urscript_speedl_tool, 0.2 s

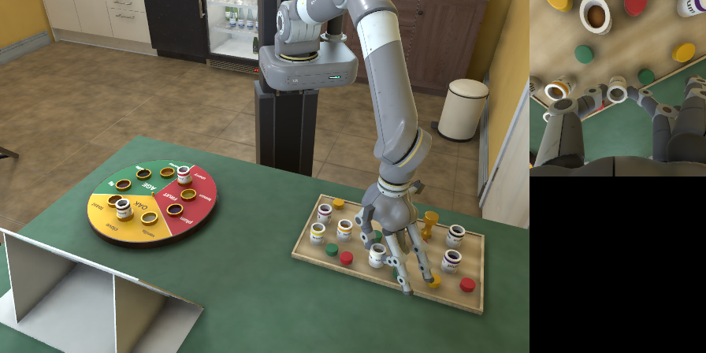R 252 710 663, 0 100 0, 53 0 -85, 28, tips 0 -27 176, 30 114 166, 0 24 177, -30 114 166. Base. Camera 769, 0 60 80, 100 1 0

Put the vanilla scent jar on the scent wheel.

speedl(in_tool([-0.053, -0.053, -0.102, 0.00, 0.00, 0.00]), a=5)
rq_move(234)
set_thumb([0.000, 0.000, 0.000])
set_index([0.000, -0.024, 0.013])
set_middle([0.000, 0.000, 0.000])
set_ring([0.000, -0.023, 0.012])
set_base([0.000, 0.000, 0.00])
